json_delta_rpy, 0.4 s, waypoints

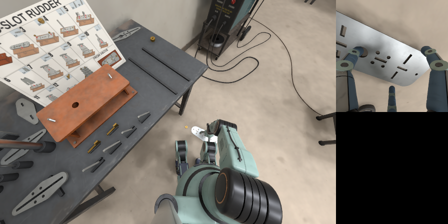R 305 -198 27, -8 -15 -99, -45 -88 17, 140, tips 0 -77 147, 68 39 147, -68 39 147. Base. Camera 78 213 1242, 37 2 -93, 5 -100 0

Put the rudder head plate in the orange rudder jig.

{"arm": {"position": {"x": 1.3, "y": 0.8, "z": -0.5}, "rotation": {"roll": -0.2, "pitch": 0.0, "yaw": -0.2}, "grip": 1.00, "thumb": {"thumb_x": 0.0, "thumb_y": -8.0, "thumb_z": -3.0}, "index": {"index_x": 0.0, "index_y": 0.2, "index_z": 0.2}, "middle": {"middle_x": 0.2, "middle_y": -0.2, "middle_z": 0.1}}}
